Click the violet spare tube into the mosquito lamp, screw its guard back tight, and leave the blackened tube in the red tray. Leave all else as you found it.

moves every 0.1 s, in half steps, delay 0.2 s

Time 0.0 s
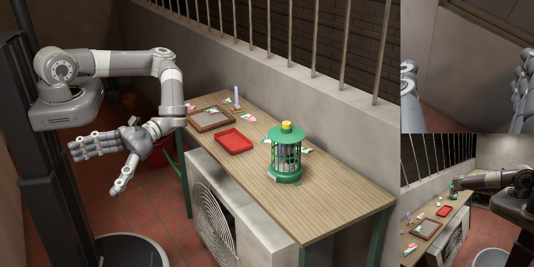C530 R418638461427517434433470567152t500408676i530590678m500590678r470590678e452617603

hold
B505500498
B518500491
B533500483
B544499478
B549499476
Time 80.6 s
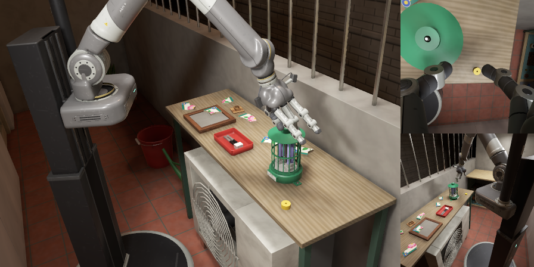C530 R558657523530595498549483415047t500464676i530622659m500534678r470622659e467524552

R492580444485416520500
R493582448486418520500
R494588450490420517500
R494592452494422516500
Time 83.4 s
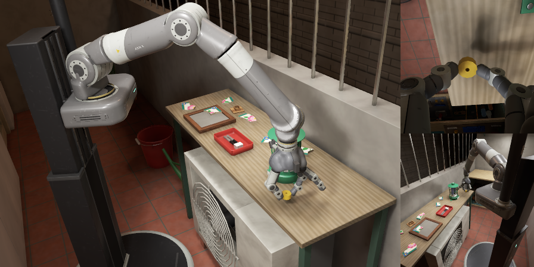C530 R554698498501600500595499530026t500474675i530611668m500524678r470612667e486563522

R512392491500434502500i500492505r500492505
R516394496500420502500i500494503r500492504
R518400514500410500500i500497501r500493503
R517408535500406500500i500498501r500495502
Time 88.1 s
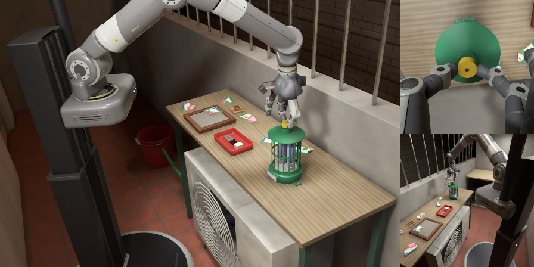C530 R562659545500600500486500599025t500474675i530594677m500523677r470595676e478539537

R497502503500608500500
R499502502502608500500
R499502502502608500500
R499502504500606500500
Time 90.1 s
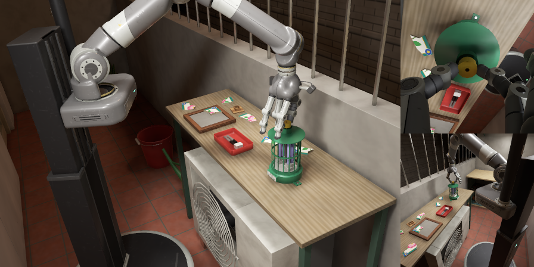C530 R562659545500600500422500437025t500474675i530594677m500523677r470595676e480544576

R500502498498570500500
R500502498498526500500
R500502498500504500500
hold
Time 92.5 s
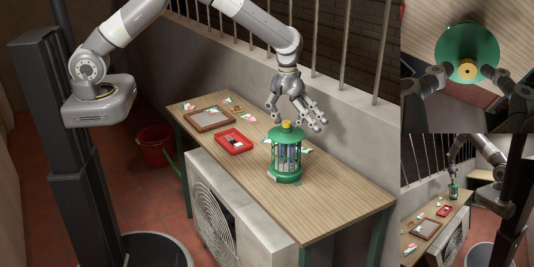C530 R562660545500600500585500447042t500466676i530624657m500532678r470624658e479538557

R500502500500394502500
R500500500500394500500
R500500500500392500500r500502498
R500500500500392502500
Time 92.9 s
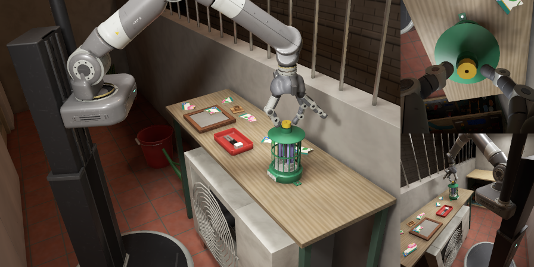C530 R562659545500600500596500527042t500466676i530625657m500532678r470623658e479538549

R500500498500394502500
R500500500500394500500
R500500500500394500500
R500500500500396500500
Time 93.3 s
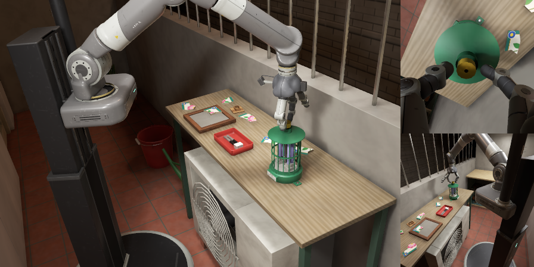C530 R562659545500600500544500590042t500466676i530625657m500532678r470623659e478538541

R500500500500398500500t500501500m500499500r500502498
R500500500500398502500t500510500m500490500
R500500500500398502500t500512500m500488500
R500500500500428500500t500508500m500493500
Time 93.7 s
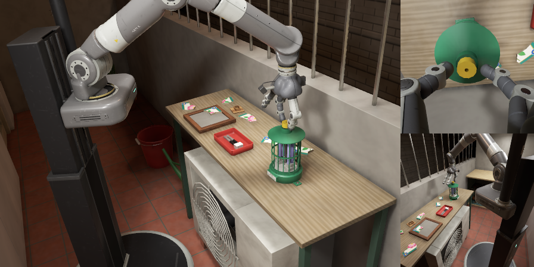C530 R562659545500600500465500594042t500466676i530625657m500532678r470623659e478539535

Rt500503499i500498501m500495498r500502498
R500500500500512500500t500507497i500494505m500486495r500498501
R500502500500538500500t500513495i500493506m500479492r500494504
R500500500500564500500i500492506m500480492r500493506
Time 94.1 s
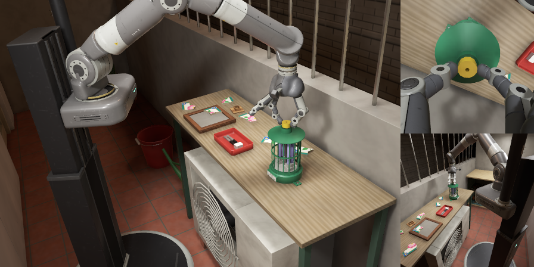C530 R562659545500600500423500564028t500473676i530624658m500525678r470622660e478541531

R498498500500588500500t500514495i500492506m500478492r500495504
R498500500500600500500i500492506m500479492r500497502
R498500500500606500500i500492505r500497502
R498498500500608500500i500492505r500497502
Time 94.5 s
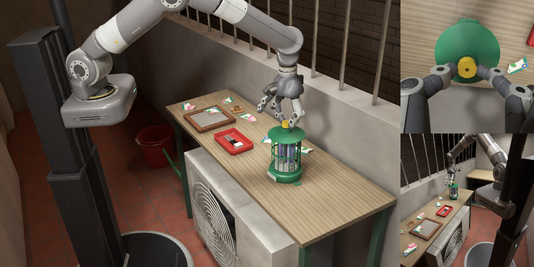C530 R562660545500600500460500592025t500474676i530615665m500523677r470612667e478540534

R498500500500608500500i500492505r500497502
R497500503500608500500i500492505r500497502
R497498503500606500500i500492504
R499500502500606500500
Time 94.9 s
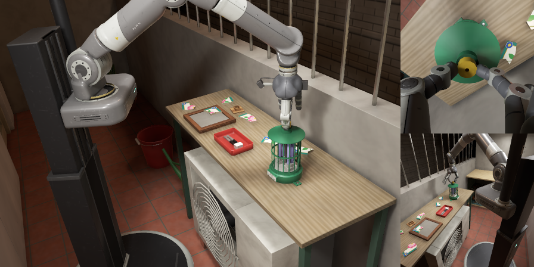C530 R563660545500600500541500591025t500474675i530605671m500523677r470609670e479538541

R499500502500608500500
R499498504500608498500i500497501
R499500504500608498500
R499500504500608500500
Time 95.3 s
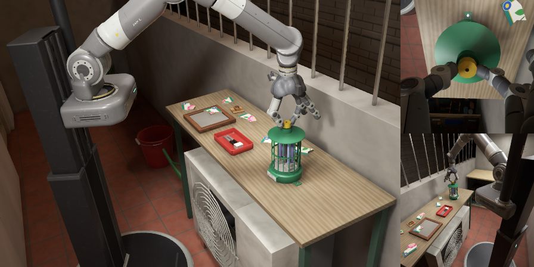C530 R562660544500600500595500531025t500474675i530597675m500523677r470607671e479538548

R499500504500606500500
R501500504500606500500
R501500504500608500500
R501500504500608498500
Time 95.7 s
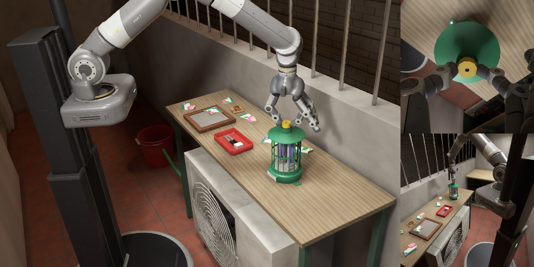C530 R562660544500600500587500451025t500474675i530595676m500523677r470607671e479538556

R501500504500608498500
R503500503500608500500
R503500503500608500500
R502500501500606498500
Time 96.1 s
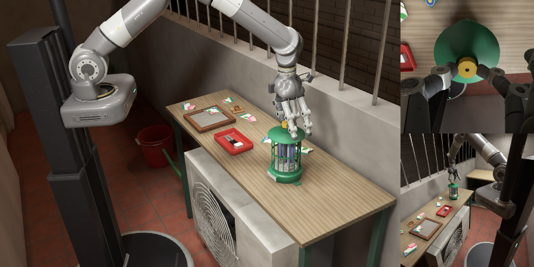C530 R562660545500600500532500405025t500474675i530595676m500523677r470607671e479539564

R502500501500606498500
R502500500500608500500
R502500500500608500500
R502500500498608500500
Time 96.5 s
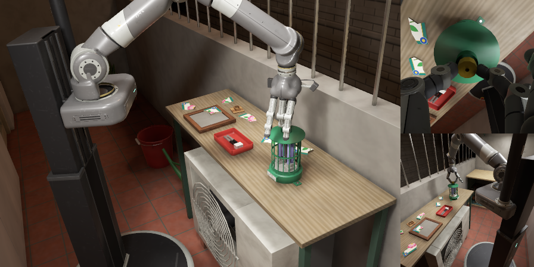C530 R562660545500600500442500418025t500474675i530595676m500523677r470607671e480543573

R501500498498608500500
R500500498500582500500
R500500498500538498500
hold
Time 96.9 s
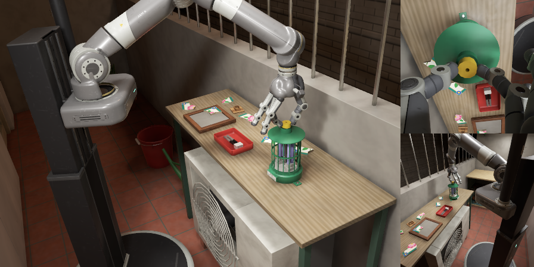C530 R562660545499600500401499488025t500474675i530595676m500523677r470607671e481548581

hold
R500500498500496500500t500511497m500484495
R500498498500490500500t500504499m500494499
R500500498500472500500t500499500m500501500
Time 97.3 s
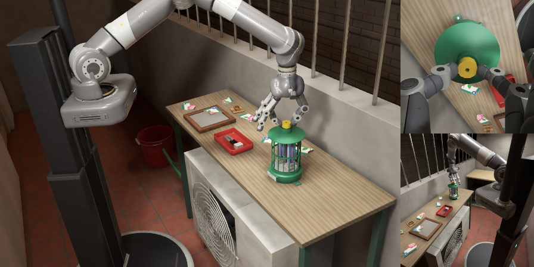C530 R562660545500600500400500505025t500474675i530595676m500523677r470607671e481549583

R500500498500452500500t500498500m500502500
R500500498500426500500t500497500m500503500
R500500498500404502500t500496500m500503500
R500500502500394502500t500494500i500514493m500506500r500509494
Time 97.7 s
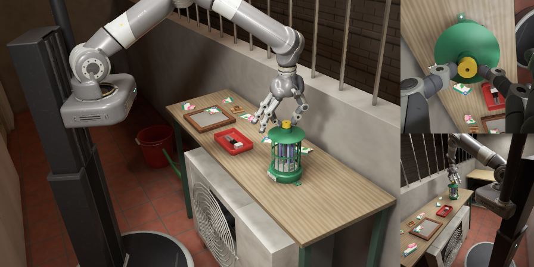C530 R562660545500600500401500484030t500472676i530595676m500525678r470607671e481547581

R500500502500392500500i500520489r500513490
R500498500502392500500t500497500i500520488r500513490
R500498500502394500500i500515489r500509492
R500500500500394500500i500510492r500506495
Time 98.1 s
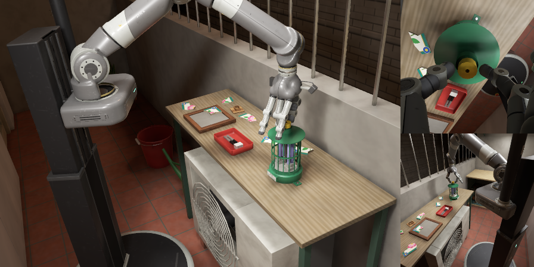C530 R562660545500600499442499419040t500467676i530607670m500530678r470614666e480543573

R498500500500392500500i500507494
R500498500500392500500r500502498
R500498498500394500500
R500500500500394502500i500501499r500501499
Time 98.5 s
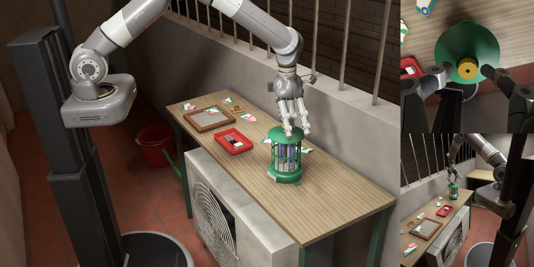C530 R562660545500600500522500402042t500466676i530622659m500532678r470624658e480539564

R500500500500394502500i500501499
R500500500500392500500
R500500500500392500500
R500500500500394502500
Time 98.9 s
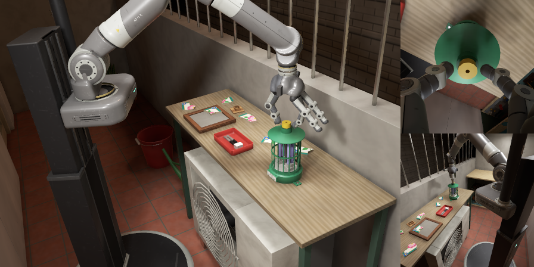C530 R562660545500600500587500450042t500466676i530624657m500532678r470625657e479538556

R500500500500394502500
R500500500500394500500
R500500498500394500500
R500500498500394500500
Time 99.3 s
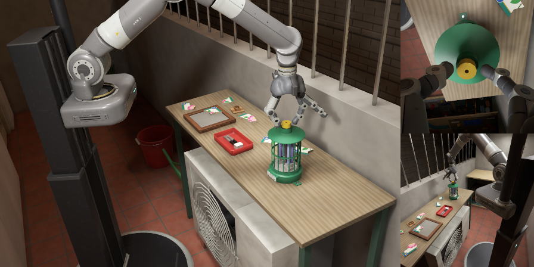C530 R562660545500600500595500531042t500466676i530625657m500532678r470625657e479538548

R500500500500394502500
R500500500500392502500
R500500500500392500500
R500500500500396500500
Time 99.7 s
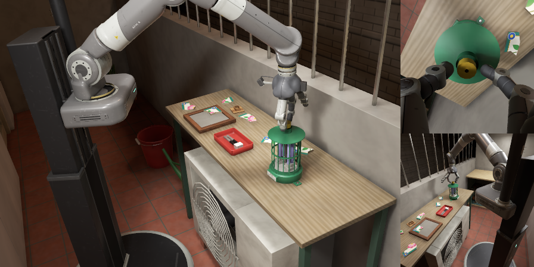C530 R562660545500600500541500591042t500466676i530625657m500532678r470625657e478538541

R500500500500398500500t500503500m500496500
R500500500500398500500t500512500m500488500
R500500500500402502500t500512500m500488500
R500500500500438500500t500502499m500497499
